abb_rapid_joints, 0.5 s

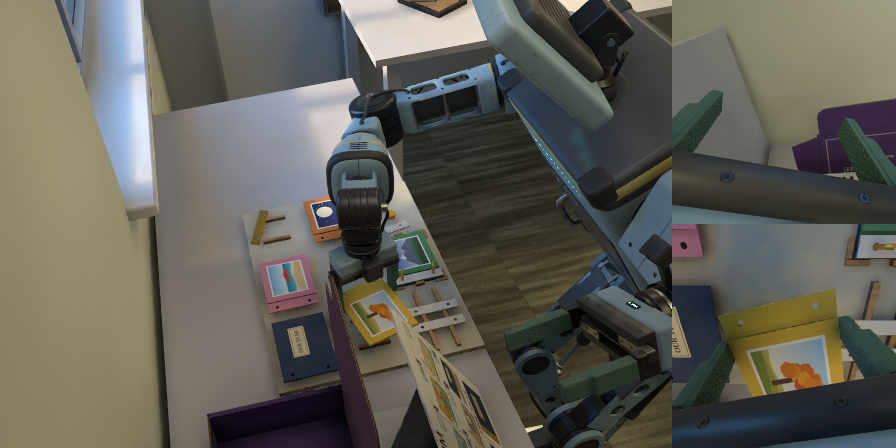R joints 107 15 -79 91 -102 98 152, 501 -22 865, -1 0 -100, -97 -23 1, 98. L joints 49 63 42 136 -120 82 1, 430 465 1247, 99 7 -8, 3 -90 -44, 110. Torso joints 375. Base. Camera 693 872 1855, -12 -74 -66, -97 23 -8
T_ROB_R: MoveAbsJ [106.8,14.7,-79.4,91.1,-101.7,97.6,151.5], vmax, fine, tool0;
T_ROB_R: g_MoveTo 97.5;
T_ROB_L: MoveAbsJ [48.8,63.4,41.8,136.1,-120.3,82.1,1.2], vmax, fine, tool0;
T_ROB_L: g_MoveTo 110.0;
Set_torso [375.0];
Set_base [0.0,0.0,0.0];

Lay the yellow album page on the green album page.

T_ROB_R: MoveAbsJ [107.1,20.1,-80.9,99.8,-100.1,96.9,121.4], vmax, fine, tool0;
T_ROB_R: g_MoveTo 90.6;
Set_base [0.0,-0.1,0.0];
